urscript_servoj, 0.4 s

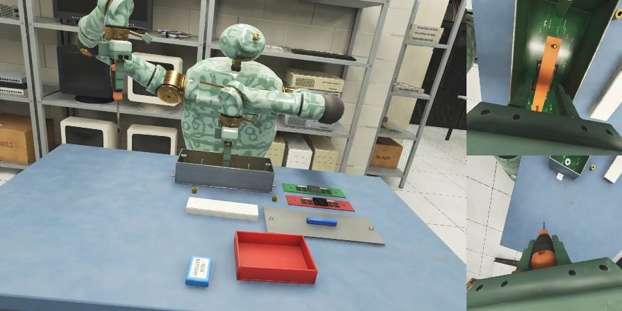R joints 162 61 -113 102 -115 144 -142, 430 -343 275, 1 0 -100, 80 60 1, 31. L joints 113 14 -89 107 135 -110 39, 427 -2 68, -1 0 -100, 100 0 -1, 46. Torso joints 205. Base. Camera 1380 -23 463, -93 4 -36, 0 99 12
servoj([2.8196, 1.0593, -1.9714, 1.7807, -2.0077, 2.5136, -2.4763]) # right
rq_move(182) # right
servoj([1.9808, 0.2369, -1.5562, 1.8656, 2.3616, -1.9219, 0.6800]) # left
rq_move(148) # left
set_torso([0.205])
set_base([0.000, 0.000, 0.0000])

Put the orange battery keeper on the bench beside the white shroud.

servoj([2.8204, 1.0587, -1.9716, 1.7806, -2.0078, 2.5144, -2.4767]) # right
rq_move(255) # right
servoj([1.9115, 0.2376, -1.5835, 1.8803, 2.2658, -1.8870, 0.6733]) # left
